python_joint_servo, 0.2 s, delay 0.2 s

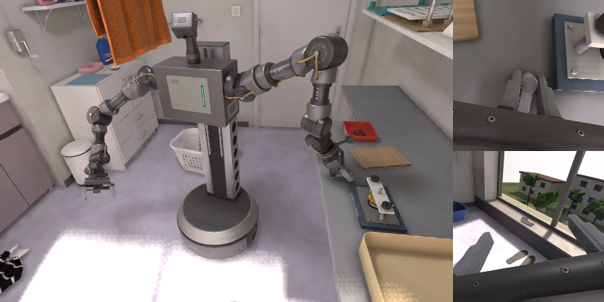R joints 35 56 -87 80 30 35 -142, 538 -302 707, 60 80 -7, 74 -53 41, 110. L joints -27 128 -47 126 -34 -37 39, 185 725 841, -5 66 -75, 100 8 0, 21. Torso joints 632. Base. Camera 1077 644 1514, -74 -37 -56, -41 91 -7
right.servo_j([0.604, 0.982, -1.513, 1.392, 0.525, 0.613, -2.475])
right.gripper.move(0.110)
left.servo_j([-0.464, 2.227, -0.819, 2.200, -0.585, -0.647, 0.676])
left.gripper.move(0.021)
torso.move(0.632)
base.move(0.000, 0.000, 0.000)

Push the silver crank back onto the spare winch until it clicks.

left.servo_j([-0.333, 2.320, -0.884, 2.153, -0.532, -0.434, 0.592])
left.gripper.move(0.000)
